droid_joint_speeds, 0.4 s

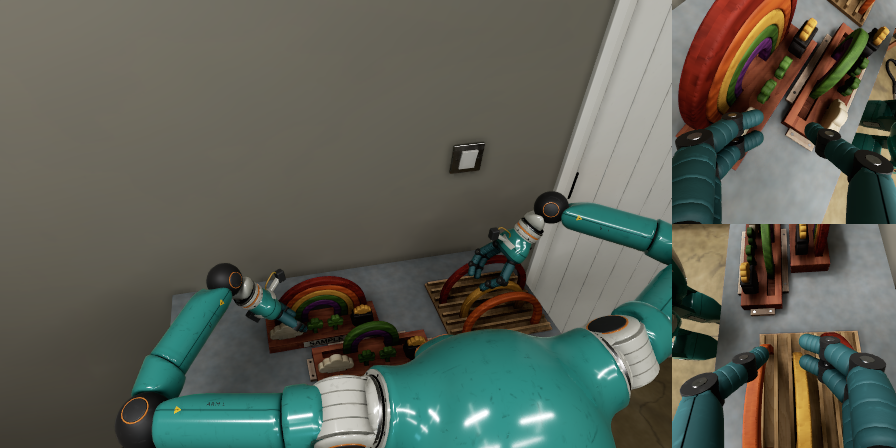R joints 66 85 -47 120 -60 66 -134, 384 -180 163, -2 58 -81, 100 1 -2, 29, tips 0 -24 145, 12 23 147, -12 23 147. L joints 25 82 -8 115 -69 73 -116, 388 277 113, 9 -58 -81, -86 -46 23, 40, tips 0 29 146, 12 -28 147, -12 -28 147. Torso joints 472. Base. Camera -372 332 1016, 76 -16 -63, -21 -98 -1

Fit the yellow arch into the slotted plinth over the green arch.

[-0.42, 0.39, 0.15, -0.39, 0.36, 0.13, -0.82, 0.77, 0.000, 0.000, 0.000, 0.000, 0.000, 0.000, 0.000, 0.000, 0.000, 0.00, 0.00, 0.00, 0.00, 0.00, 0.00, 0.00, 0.68, 0.000, 0.000, 0.000, 0.000, 0.000, 0.000, 0.000, 0.000, 0.000, 0.000, 0.000, 0.000, 0.000]
